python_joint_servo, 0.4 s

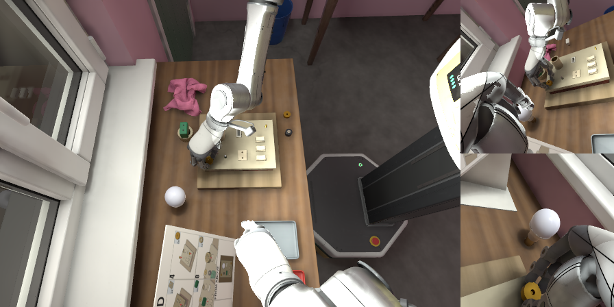R joints 82 35 -116 92 28 -25 84, 665 -8 84, -1 0 -100, 76 65 -1, 16, tips 16 34 134, 27 67 136, 7 65 135, -11 45 62. L joints 117 82 -135 130 103 -16 -10, 532 269 288, 0 0 -100, -50 86 0, 74, tips 9 10 133, 16 -112 134, 6 -47 80, -11 -43 71. Torso joints 799. Base. Camera 578 290 871, 2 -37 -93, -100 0 -3
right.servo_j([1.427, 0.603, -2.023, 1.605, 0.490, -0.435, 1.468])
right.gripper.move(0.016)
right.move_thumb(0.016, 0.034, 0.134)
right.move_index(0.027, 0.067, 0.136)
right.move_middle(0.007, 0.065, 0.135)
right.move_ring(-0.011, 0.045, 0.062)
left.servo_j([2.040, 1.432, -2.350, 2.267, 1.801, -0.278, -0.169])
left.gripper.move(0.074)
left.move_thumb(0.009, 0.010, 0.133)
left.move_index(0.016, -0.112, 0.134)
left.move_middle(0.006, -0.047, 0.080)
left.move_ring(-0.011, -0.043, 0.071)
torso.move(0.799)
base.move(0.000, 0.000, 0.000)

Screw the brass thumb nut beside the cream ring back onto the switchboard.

right.servo_j([1.339, 0.464, -1.837, 1.644, 0.628, -1.215, 2.065])
right.gripper.move(0.001)
right.move_thumb(0.017, 0.050, 0.129)
right.move_index(0.025, 0.055, 0.132)
right.move_middle(0.007, 0.059, 0.132)
right.move_ring(-0.011, 0.046, 0.060)
left.servo_j([2.043, 1.425, -2.361, 2.265, 1.797, -0.268, -0.167])
left.move_ring(-0.011, -0.044, 0.071)
torso.move(0.801)
